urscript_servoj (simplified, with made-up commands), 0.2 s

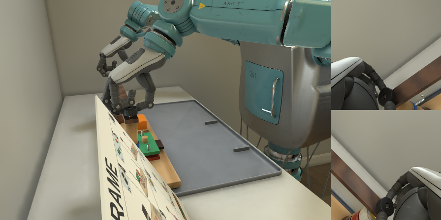R joints 117 26 -97 83 72 -69 58, 652 -108 190, 0 0 -100, 100 8 0, 13, tips 17 27 106, 17 66 108, 6 43 71. L joints 115 41 -94 89 68 -74 59, 651 235 192, 0 1 -100, -99 -14 0, 13, tips 18 -27 106, 18 -66 108, 7 -44 71. Torso joints 211. Base. Camera 708 698 384, -26 -89 -37, -96 28 -1
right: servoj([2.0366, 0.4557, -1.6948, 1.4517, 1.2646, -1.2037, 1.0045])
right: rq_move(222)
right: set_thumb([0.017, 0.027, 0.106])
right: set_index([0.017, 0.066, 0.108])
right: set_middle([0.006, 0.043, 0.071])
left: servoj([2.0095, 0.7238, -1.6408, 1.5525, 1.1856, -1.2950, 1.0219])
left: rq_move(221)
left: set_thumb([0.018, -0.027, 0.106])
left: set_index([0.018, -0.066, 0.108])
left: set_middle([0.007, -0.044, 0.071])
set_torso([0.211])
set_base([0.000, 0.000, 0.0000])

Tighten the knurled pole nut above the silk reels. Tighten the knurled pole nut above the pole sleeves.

right: servoj([2.0738, 0.3091, -1.7516, 1.3645, 1.2156, -1.4551, 1.4695])
right: rq_move(255)
right: set_thumb([0.018, 0.035, 0.103])
right: set_index([0.019, 0.056, 0.104])
right: set_middle([0.006, 0.043, 0.068])
left: servoj([1.9721, 0.7903, -1.5874, 1.4781, 1.4331, -1.0986, 0.4210])
left: rq_move(255)
left: set_thumb([0.017, -0.030, 0.105])
left: set_index([0.018, -0.060, 0.105])
left: set_middle([0.007, -0.044, 0.068])
set_base([0.000, 0.000, 0.0001])
